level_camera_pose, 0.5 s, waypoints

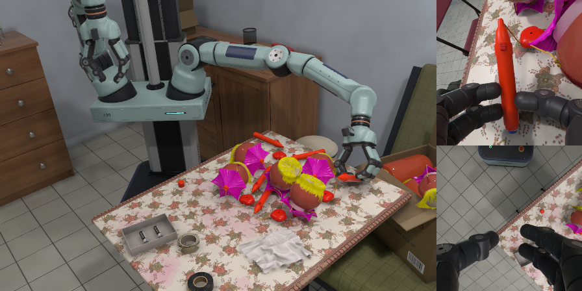R -369 431 1220, 0 100 0, 100 0 -10, 28, tips 0 -26 176, 15 25 178, -15 25 178. L 381 811 1116, -22 71 -67, -68 39 62, 14, tips 0 18 157, 15 -19 160, -15 -18 159. Camera 1562, -4 50 86, 100 8 0
R408608555500600500600500490028t500500500i500500500m500500500 L595703529478571433432539562014t500500500i500500500m500500500

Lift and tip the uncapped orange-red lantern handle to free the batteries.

L595702528476567430431539561001t500490495i500510495m500509496
